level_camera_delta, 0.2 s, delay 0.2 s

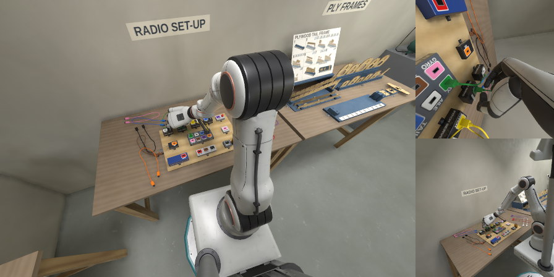R -186 646 589, -23 74 63, -94 0 -35, 6, tips 25 47 155, 25 87 157, 9 62 106, -14 57 94, -30 56 84. Base. Camera 715, 0 81 58, 100 0 0

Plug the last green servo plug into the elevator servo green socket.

R497502501500500500494t499506500i501492500m500500500r500500500l500500500 B500500500
